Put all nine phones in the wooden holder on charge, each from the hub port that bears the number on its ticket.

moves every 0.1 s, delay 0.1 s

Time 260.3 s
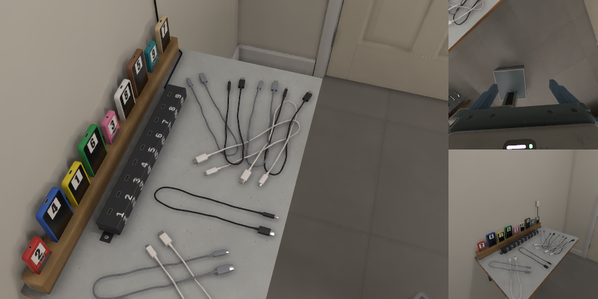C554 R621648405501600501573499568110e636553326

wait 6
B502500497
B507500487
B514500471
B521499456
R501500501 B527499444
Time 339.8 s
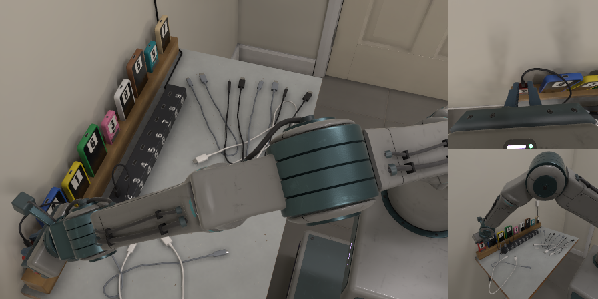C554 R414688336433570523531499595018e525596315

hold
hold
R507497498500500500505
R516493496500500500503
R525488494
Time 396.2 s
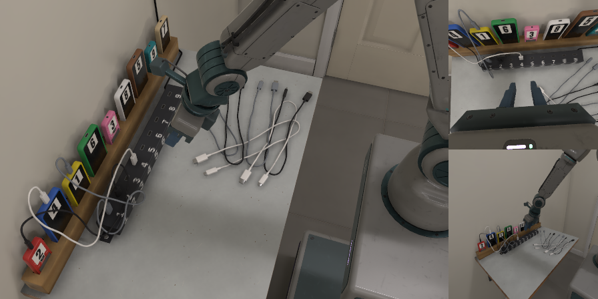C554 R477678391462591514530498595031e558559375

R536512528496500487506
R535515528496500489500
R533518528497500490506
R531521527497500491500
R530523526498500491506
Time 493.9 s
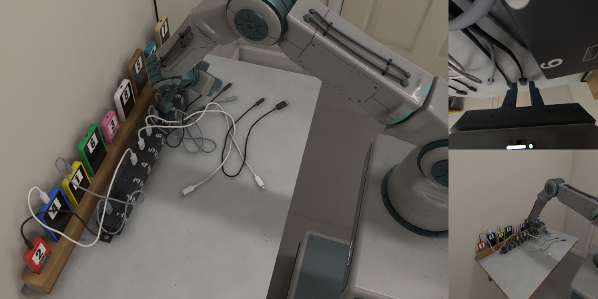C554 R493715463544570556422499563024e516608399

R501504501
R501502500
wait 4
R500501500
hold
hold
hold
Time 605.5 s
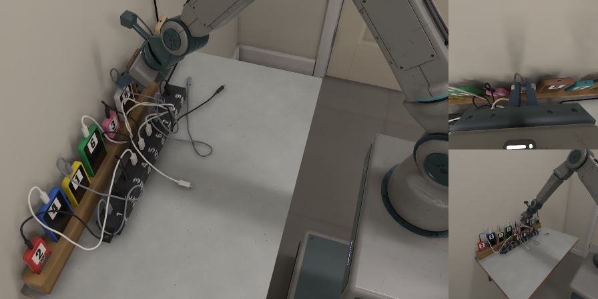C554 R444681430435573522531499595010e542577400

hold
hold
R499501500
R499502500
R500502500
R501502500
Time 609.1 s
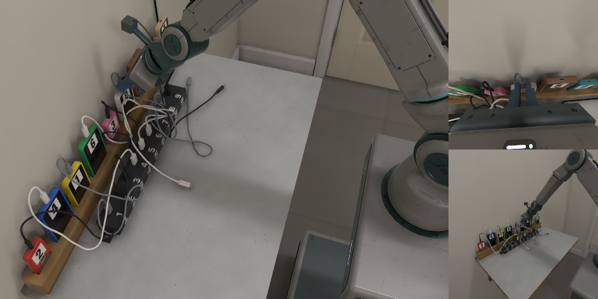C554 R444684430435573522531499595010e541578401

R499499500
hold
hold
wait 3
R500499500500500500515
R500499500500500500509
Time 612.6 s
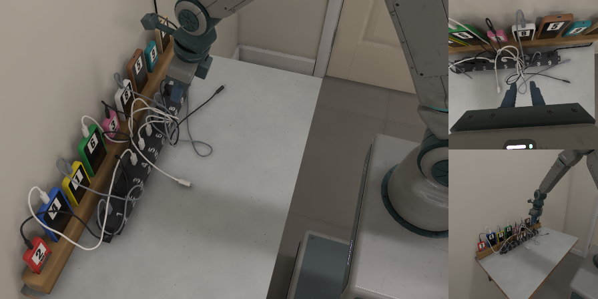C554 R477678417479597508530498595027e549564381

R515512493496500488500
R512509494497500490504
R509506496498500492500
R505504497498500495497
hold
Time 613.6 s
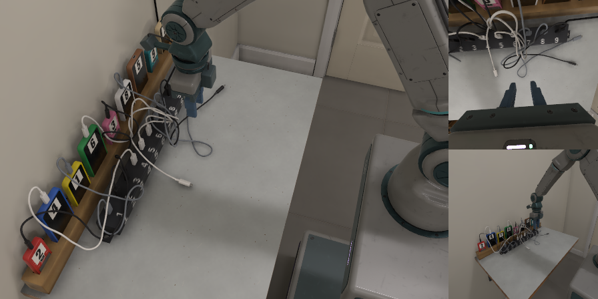C554 R484684413501600501529498596028e543568381

hold
R499503495499500497500
R498508489498500493500
R495513482496499489500
R493516477495499486500
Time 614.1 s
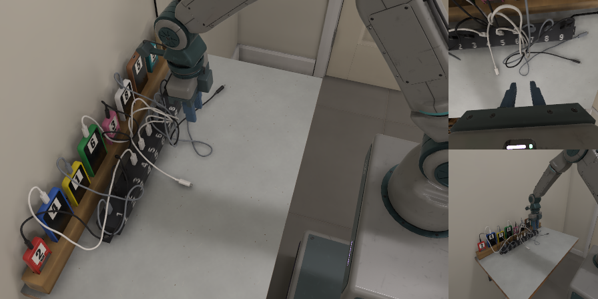C554 R484686410508600499529498596028e541570381

R492517475496500484500
R492517475496500484500
R492516475495499485500
R493516477495499485500
R494519478495499485500
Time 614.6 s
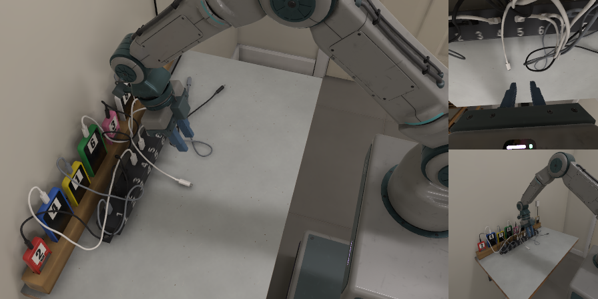C554 R479695396536593491527499596028e525584379

R496522480496500486500
R498523484497500488500
R500522489497499491500
R500518494497499493500
R500512497498500496500
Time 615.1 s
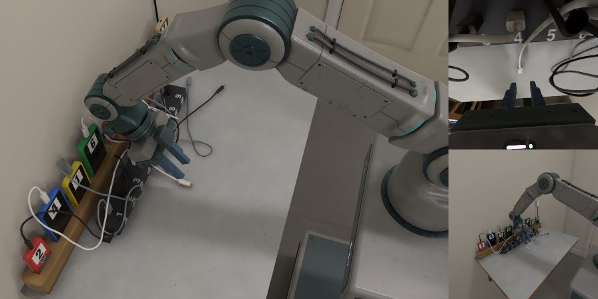C554 R478706388557581486526499597028e512602378

R501506498
R501502499500500500500
hold
hold
R500500500498500500500
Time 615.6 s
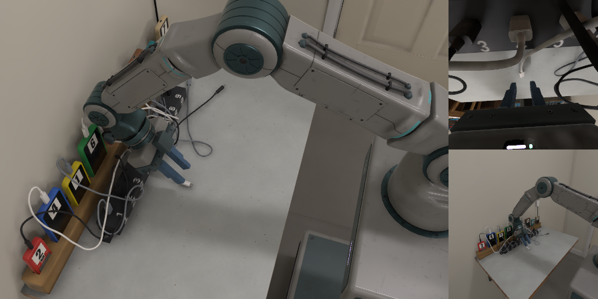C554 R478709387559580485526499597028e510606379

R501501501496500501503
R501503502494500503500
R502504501492499504493
R502504501491499504500
R501504501490499504495
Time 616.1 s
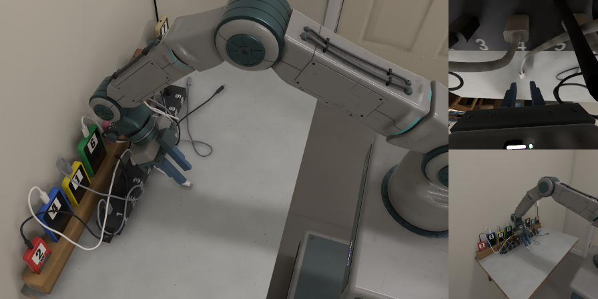C554 R479710387555580477525511596024e511606383

R500504501490499504500
R500504500491500503500
R501504500492500503500
R501503501493499503500
R501502501495500502500
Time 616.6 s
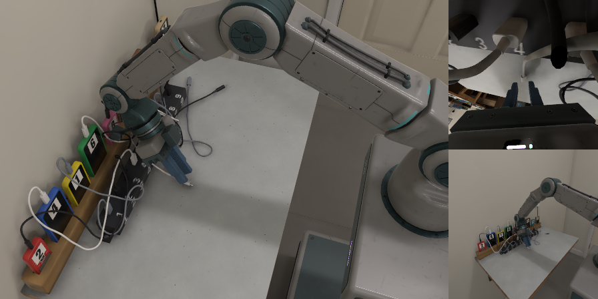C554 R479713388550579464522528593022e513608390

R500502500497500501503
hold
R500500500499500500495
hold
hold
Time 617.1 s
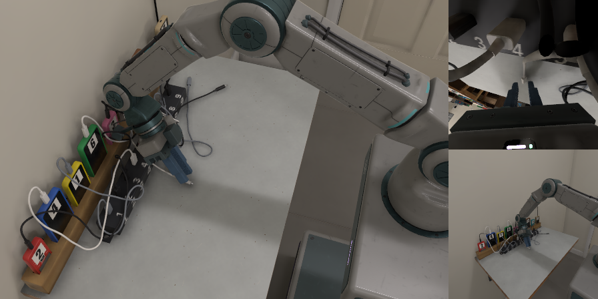C554 R479713388549578461522533592021e513609393

hold
hold
hold
hold
hold
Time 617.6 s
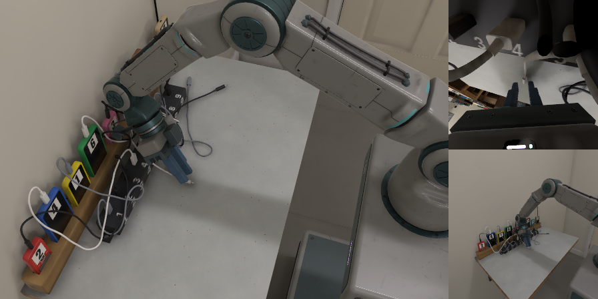C554 R479713388550578461522533592020e513609393

hold
hold
hold
hold
hold
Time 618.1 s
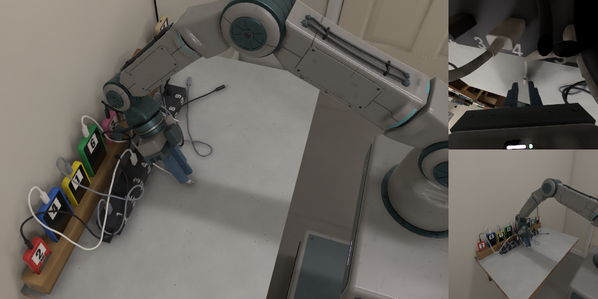C554 R479713388550578461522533592020e513609393

hold
hold
hold
hold
hold
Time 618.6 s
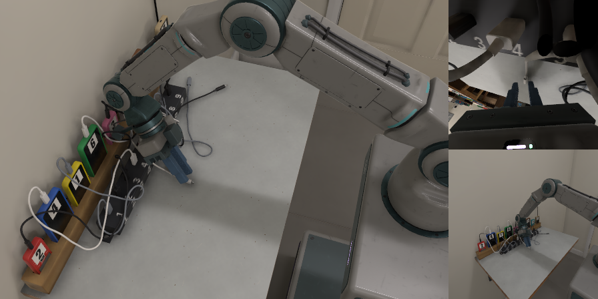C554 R479713388550578461522533592020e513609393

R502491499
R505480498501499500504
R509471500502496500500
R512468505502493500497
R514470515503490499500
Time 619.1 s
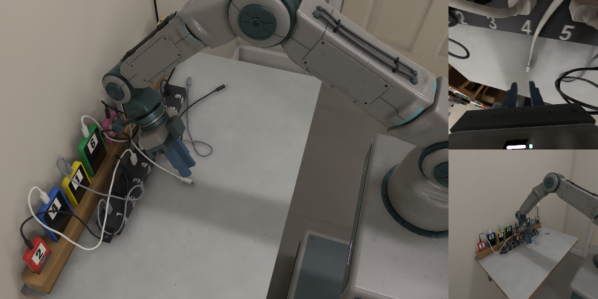C554 R482704388551578464518531593024e516602391

R516473525505487499500
R517478529505485499500
R517482529505484499500
R514489530506484499500
R510495531506484499500
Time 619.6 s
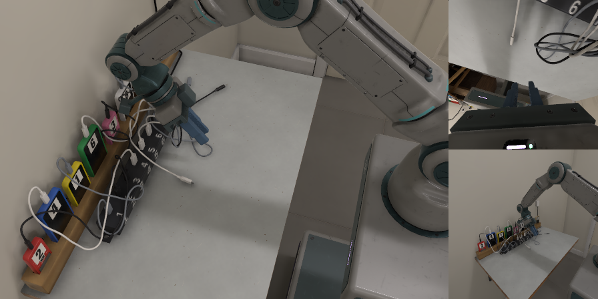C554 R490692401558580486493523597022e522591389

R509499532506485498500
R509500533506485499500
R508501533506484499500
R508501533505484499500
R508501533505484499500
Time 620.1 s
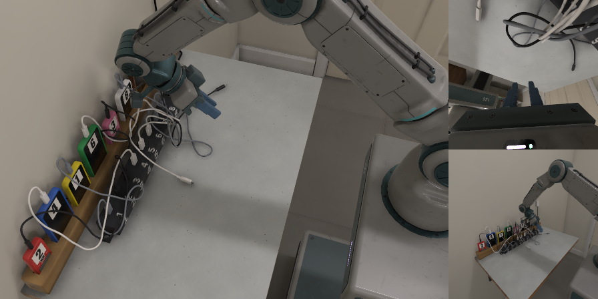C554 R495691419560579512465513593022e523589388

R508500533506485499500
R507500533506485499500
R506502534506484500500
R504506535506484500500
R500510537506485499500
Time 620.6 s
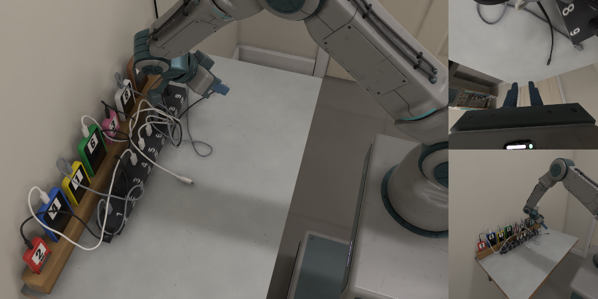C554 R499692437554576536440505580022e524588388

R496516538506485499500
R494520538505485499500
R496521530504489500500
R498521520503493500500
R499518511502496500500
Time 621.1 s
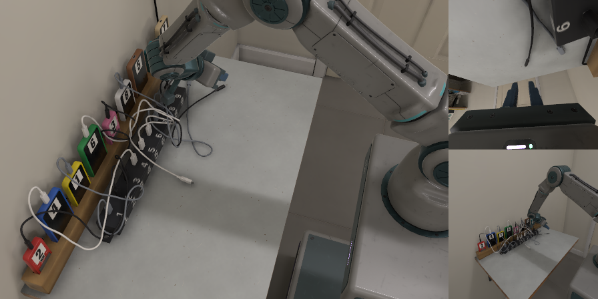C554 R497702455545571555423500563022e521594391

R499513505501498500500
R500507502
hold
hold
R501502500500503500500
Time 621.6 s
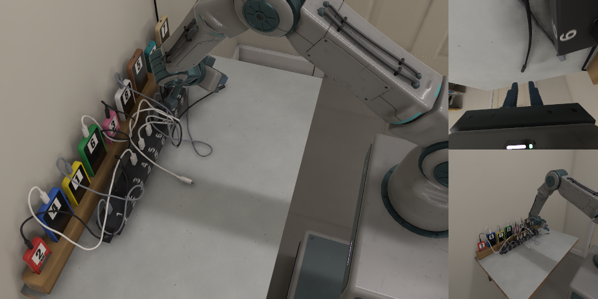C554 R497706458543570557421499561022e518598392

R501505501500506500503
R501508502500510500500
R501510502499513501494
R501511502499514501500
R502511503500513500500
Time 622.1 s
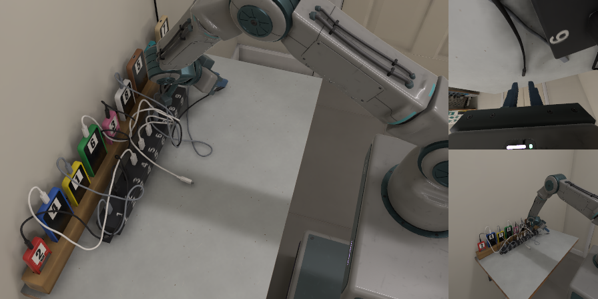C554 R497710458551571548432499573019e517603395

R501511501500508500500
R500510500500504500500
R500507500
R500505500
R500502500
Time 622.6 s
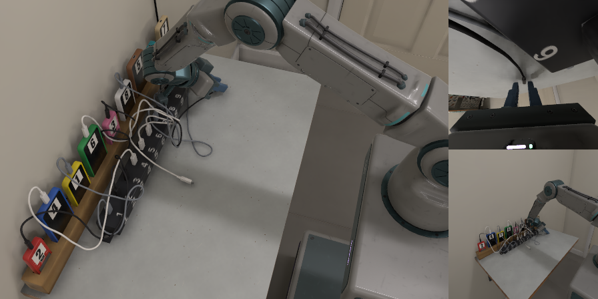C554 R498715459557571542441499581019e515611399

hold
hold
R499502501500500500495
R499504502
hold
R500502500
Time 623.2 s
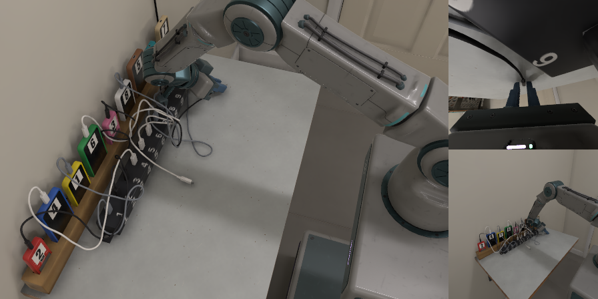C554 R497716459557571543441499581014e515612399

hold
R500501500
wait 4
R499500500500500500486
hold
hold
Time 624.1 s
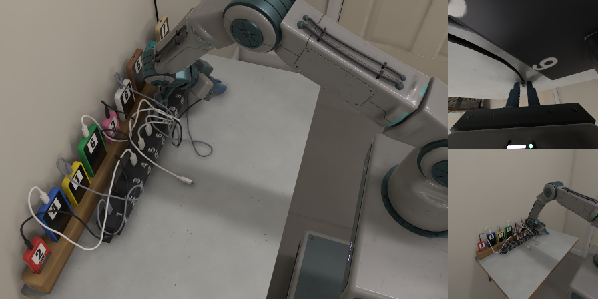C554 R497717459557570543441499581013e514613399

hold
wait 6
R501491501
R501482502500500501500
R501474502500501503500
R500472502499503505500
